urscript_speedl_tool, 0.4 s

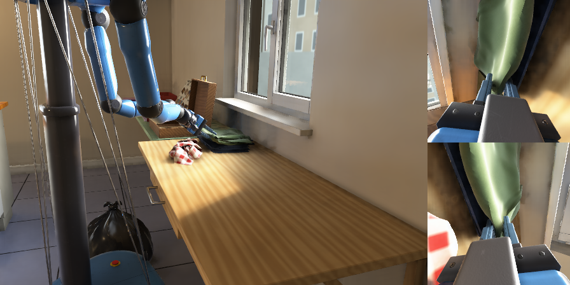R -2 386 1654, 77 58 27, 55 -82 19, 23. L -57 386 1811, 77 58 27, -54 82 -19, 29. Base. Camera 1264, 0 25 97, 100 -2 0

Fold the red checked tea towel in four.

speedl(in_tool([-0.002, 0.020, -0.099, 0.15, 0.00, 0.04]), a=5) # right
rq_move(144) # right
speedl(in_tool([0.003, -0.018, -0.099, -0.13, -0.02, -0.04]), a=5) # left
rq_move(143) # left
set_base([0.000, 0.000, 0.000])
